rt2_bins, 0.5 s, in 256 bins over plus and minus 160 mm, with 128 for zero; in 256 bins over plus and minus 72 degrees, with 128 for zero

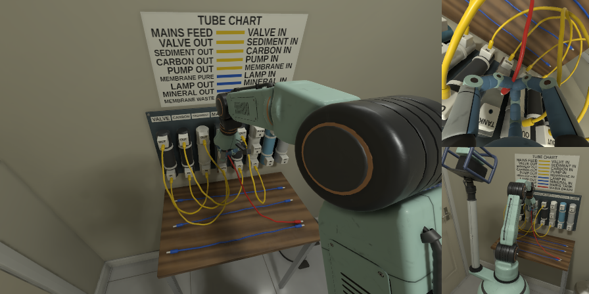R 571 107 1126, 27 1 -96, -10 99 -2, 0, tips 0 -11 132, 1 1 132, -7 4 131. Base. Head -8 36. Camera 59 198 1547, 80 -11 -59, -14 -99 0

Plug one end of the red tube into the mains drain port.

0 133 129 84 127 128 129 193 128 128 128 128 128 128 128 128 128 128 128 128 128 128
